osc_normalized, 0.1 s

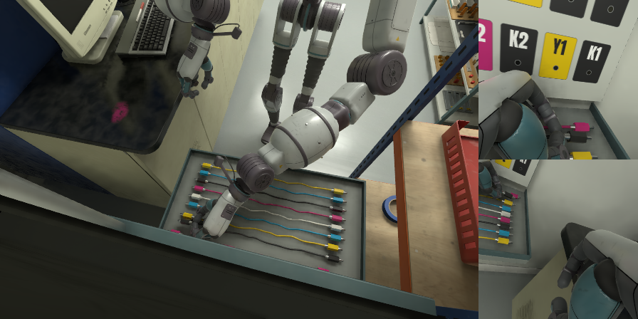R 550 -159 954, -1 -3 -100, 96 -27 0, 6, tips 24 39 133, 27 77 135, 8 54 93. L 920 31 825, 34 -63 -70, -92 -37 -11, 0, tips 27 -48 133, 28 -65 136, 9 -55 80. Base. Camera 970 270 1539, -38 -28 -88, -48 88 -7

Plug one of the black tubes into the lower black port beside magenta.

[0.000, 0.000, 0.000, 0.000, 0.000, 0.000, 0.89, 0.000, 0.000, 0.000, 0.000, 0.000, 0.000, 0.000, 0.000, 0.000, -0.006, -0.003, 0.002, -0.008, 0.005, 0.007, 1.00, 0.000, 0.000, 0.000, 0.000, 0.000, 0.000, 0.000, -0.003, -0.008, 0.000, 0.000, 0.000]
